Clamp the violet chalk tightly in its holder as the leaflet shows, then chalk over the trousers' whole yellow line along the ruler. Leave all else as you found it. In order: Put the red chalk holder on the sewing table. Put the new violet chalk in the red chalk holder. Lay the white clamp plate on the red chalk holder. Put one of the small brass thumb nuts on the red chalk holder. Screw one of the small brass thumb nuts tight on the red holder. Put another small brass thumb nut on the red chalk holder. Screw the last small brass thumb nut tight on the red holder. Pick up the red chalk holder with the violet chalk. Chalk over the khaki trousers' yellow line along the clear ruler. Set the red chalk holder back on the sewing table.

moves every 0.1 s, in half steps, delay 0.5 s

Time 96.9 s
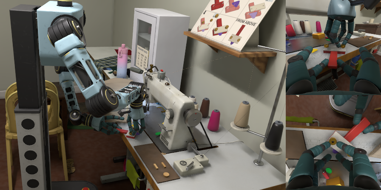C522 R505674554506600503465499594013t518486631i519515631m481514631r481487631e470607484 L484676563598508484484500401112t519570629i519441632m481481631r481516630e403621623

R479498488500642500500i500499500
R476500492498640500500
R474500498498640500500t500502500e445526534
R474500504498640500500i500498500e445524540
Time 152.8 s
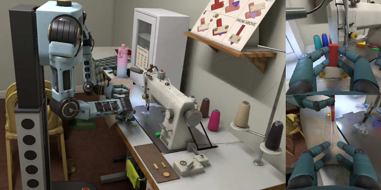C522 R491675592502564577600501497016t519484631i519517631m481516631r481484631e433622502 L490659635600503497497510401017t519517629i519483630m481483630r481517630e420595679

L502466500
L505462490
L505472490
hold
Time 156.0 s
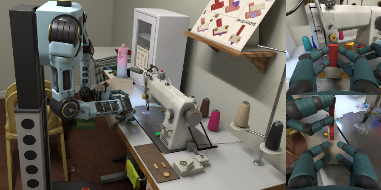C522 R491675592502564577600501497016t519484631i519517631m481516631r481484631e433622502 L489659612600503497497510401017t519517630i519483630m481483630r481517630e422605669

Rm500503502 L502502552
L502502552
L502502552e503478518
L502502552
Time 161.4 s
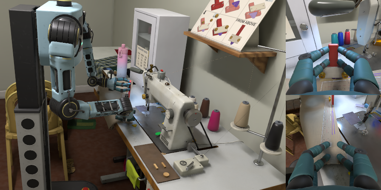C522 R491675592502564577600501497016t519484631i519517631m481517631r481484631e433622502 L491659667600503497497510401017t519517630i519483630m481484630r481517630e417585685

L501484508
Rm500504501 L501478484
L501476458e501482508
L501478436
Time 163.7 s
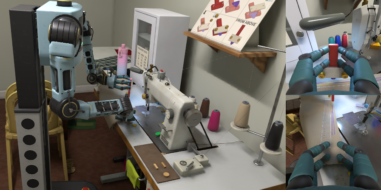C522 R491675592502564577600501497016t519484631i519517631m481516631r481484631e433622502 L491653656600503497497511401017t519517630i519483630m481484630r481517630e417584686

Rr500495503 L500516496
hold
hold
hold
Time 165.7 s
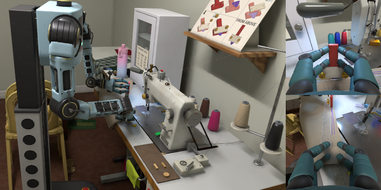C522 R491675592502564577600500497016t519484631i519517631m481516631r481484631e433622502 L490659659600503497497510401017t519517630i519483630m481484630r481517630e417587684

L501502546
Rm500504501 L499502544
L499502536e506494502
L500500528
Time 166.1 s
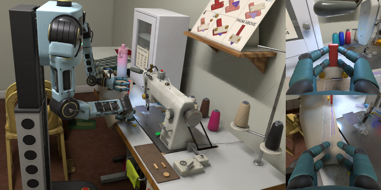C522 R491675592502564577600500497016t519484631i519517631m481516631r481484631e433622502 L490659669600503497497510401017t519517630i519483630m481484630r481517630e417585685

L501492518
L500484506
L501478484
L503476460
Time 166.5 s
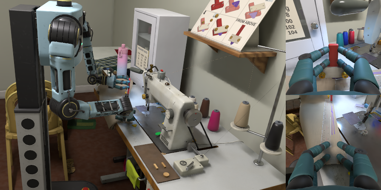C522 R491675592502564577600500497016t519484631i519517631m481516631r481484631e433622502 L490659676600503497497510401017t519517630i519483630m481484630r481517630e417583686

Rr500495502 L504476440
L505476432
L505480438
L504486450
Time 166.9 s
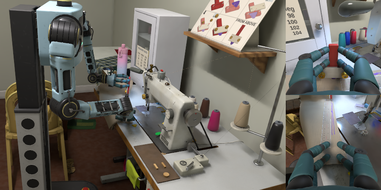C522 R491675592502564577600500497016t519484631i519517631m481516631r481484631e433622502 L489657679600503497497510401017t519517630i519483630m481484630r481517630e417582687

L502492470
L501496484
L500498494
hold
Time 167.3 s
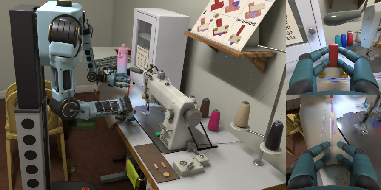C522 R491675592502564577600500497016t519484631i519517631m481516631r481484631e433622502 L490653669600504498497511401017t519517630i519483630m481484630r481517630e416580688

hold
L499508518
L499518536
L499526546
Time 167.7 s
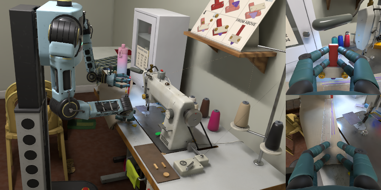C522 R491675592502564577600500497016t519484631i519517631m481516631r481484631e433622502 L490652664600503497497511401017t519517630i519483630m481484630r481517630e416580688

Rr500495503 L499530544
L498528532
L501524520
Rr500495502 L501514516
L501508518
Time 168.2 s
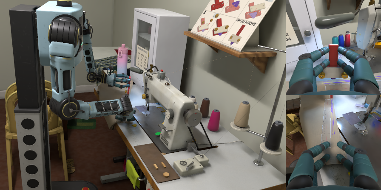C522 R491675592502564577600500497016t519484631i519517631m481516631r481484631e433622502 L490654668600503497497511401017t519517630i519483630m481484630r481517630e416581687

L500502522
L500502524
L500502524
L500500522
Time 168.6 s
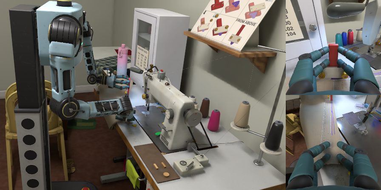C522 R491675592502564577600501497016t519484631i519517631m481516631r481484631e433622502 L490658673600503497497511401017t519517630i519483630m481484630r481517630e417583686

L501490516
L502480504
L502470478
Rm500503502 L502466450
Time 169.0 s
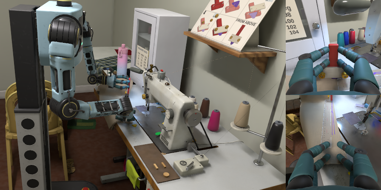C522 R491675592502564577600501497016t519484631i519517631m481516631r481484631e433622502 L490659677600503497497510401017t519517630i519483630m481484630r481517630e417583686

L500468440
L502474444
Rr500495501 L501484464
hold
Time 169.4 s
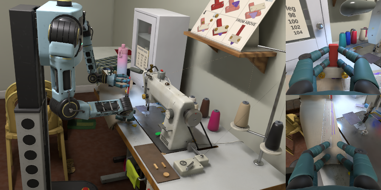C522 R491675592502564577600501497016t519484631i519517631m481516631r481484631e433622502 L490658680600503497497510401017t519517630i519483630m481484630r481517630e416582687

Rm500504501
hold
hold
R498492498m500504501 L492500477494496500500
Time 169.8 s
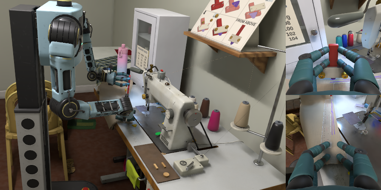C522 R491675592502564577600500497016t519484631i519517631m481516632r481484631e433622502 L490652670600504498497511401017t519517630i519483630m481484630r481517630e415578688

R496472494 L479500452490492499500
R498452468496504500500 L462498417482486501500e503524490
R497442432492510501500m500501500r500499501 L448498388476482500500
R496450391488514503500m500498499r500503499 L441496367468476500500
R494460365484518503500r500504499e452478422 L442496357462470501500
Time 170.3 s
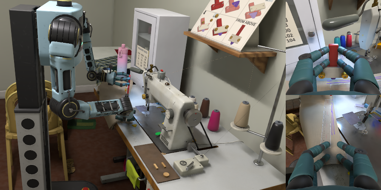C522 R491675592502564577600500497016t519484631i519517631m481516631r481483631e433622502 L490651669600503497497510401017t519517630i519483630m481484630r481517630e415578688

R495468353482520505500e448470418 L463496353444460502500
R495472347482520505500e450464418 L487498353427448505500
R497472345480520505500m500499500 L510498358411440506500
R497472345480520505500 L524498363405434509500
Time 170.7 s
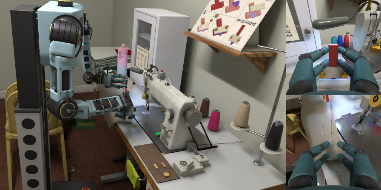C522 R491669588504566575600501495016t519484631i519517631m481519632r481480632e430622498 L485652658600504504504501400017t519517630i519483630m481484630r481517630e415582687

R497472347480520505500 L536500368401432513500
R497472349480520505500 L540504371401432517500
R496474355480520505500 L545508375400434521500
R496476365482518505500 L545514379400434525500
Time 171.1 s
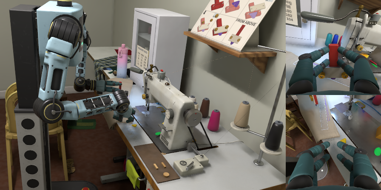C522 R490662560511574566598502482016t519484631i519517631m481517631r481483631e419615480 L478651630595512529531465412017t519517630i519483630m481483630r481517630e416602673

R498480392486514503500 L545522383401434531500
R498486422488510501500 L538532384405434539500
R499492456 L534544388406436547500
R499496480 L528554394410440552500
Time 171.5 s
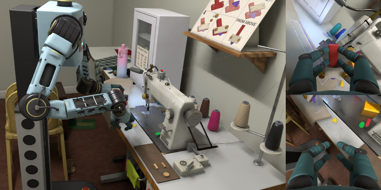C522 R490658533516582555595502470016t519484631i519517631m481516631r481483631e412606468 L483653608576542549562431464017t519517630i519483630m481483630r481517630e419617649

L523564409424448553500
L517570429440460550500e544486441
L511566455459474537500e544488473
L506558476476486522500e536492499
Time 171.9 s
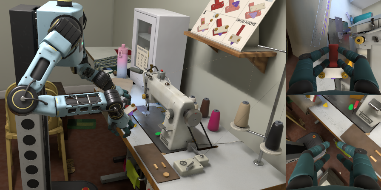C522 R490655515519586547592500462016t519484631i519517631m481516631r481483631e408600463 L490658587544581538576443532017t519517630i519483630m481483630r481517630e422622625

L503546492487494509500e523498510
R496498502 L500538502e515500515
L500524504e509500513
hold
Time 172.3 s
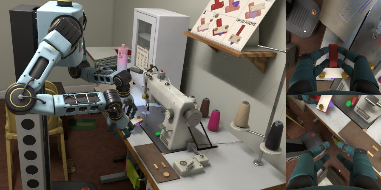C522 R490654513519587546592500461016t519484631i519517631m481516631r481483631e408599462 L494670571508599507571489570017t519517630i519483630m481484630r481517630e429620612

hold
hold
hold
hold
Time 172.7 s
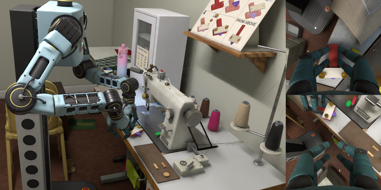C522 R490654514519587546592500461016t519484631i519517631m481516631r481483631e408599462 L494677569500600500568500573017t519517630i519483630m481484630r481517630e431620613

hold
L498498504
R498498504 L496498506
hold
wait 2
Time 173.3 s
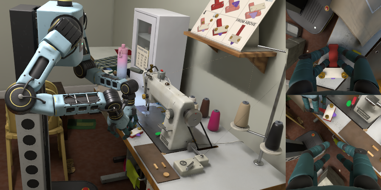C522 R490654514519587546592500461016t519484631i519517631m481516631r481483631e408599462 L494679569501600499568500573017t519517630i519483630m481484630r481517630e432620614

R498500502
hold
L498498500500498500500t500483493i501529485m501529485r501470483
Lt500493498i500512496m500512496r500487495
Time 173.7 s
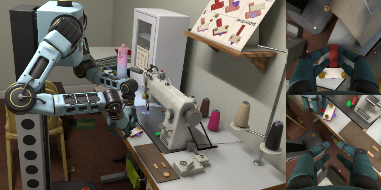C522 R490654514519587546592500461016t519484631i519517631m481516631r481483631e408599462 L494679569501600500568500573017t519517630i519483630m481484630r481517630e431620615

Lt500501500i500499500m500499500r500501500
Lt500503500i500497500m500497500r500503500
Lt500505500i500496500m500496500r500505500
Lt500508500i500492500m500493500r500508500
Lm500493500
Lr500505501
L498498502
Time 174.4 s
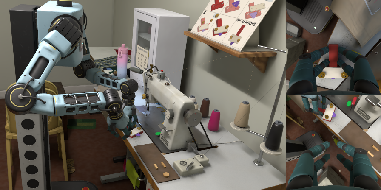C522 R490654514519587546592500461016t519484631i519517631m481516631r481483631e408599462 L494679569501600500568500574021t519518630i519482630m481482631r481519630e432620614

L498488502
L498476502
L494454506500500498500t500500501i500500501m500500501
L483436511501500492500
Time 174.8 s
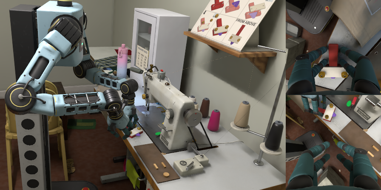C522 R490654514519587546592500461016t519484631i519517631m481516631r481483631e408599462 L494679569501600500568500574035t519526630i519475631m481475631r481526630e431620614

L456428527503500480500
L427430543506500468500
L406438553507500460500
L402444553507500460500
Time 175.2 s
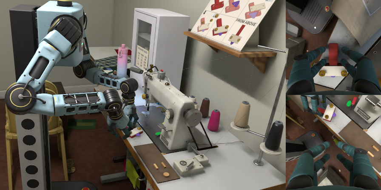C522 R490654514519587546592500461016t519484631i519517631m481516631r481483631e408599462 L494676569501600500568500574038t519527630i519473631m481473630r481527631e431620615

L417454544504500466500e406490575
L437466534504500474500e430486557
L464480519
L483492511
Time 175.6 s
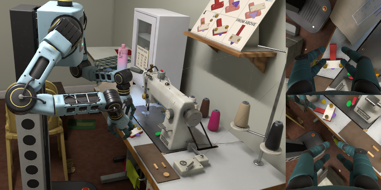C522 R490654514519587546592500461016t519484631i519517631m481516631r481483631e408599462 L486664574514599502567489574038t519527631i519473631m481473631r481527631e418622625

hold
L498500502
hold
hold
